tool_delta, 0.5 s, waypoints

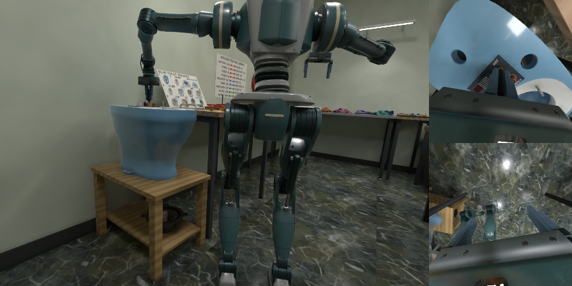R 555 -177 1237, 0 100 -1, 100 0 -10, 110. L -384 -10 1291, 1 100 0, 99 -1 -12, 11. Base. Camera 846, 1 18 98, 100 -5 0

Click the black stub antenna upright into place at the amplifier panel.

R500500500500500500500 L500500507500500500489
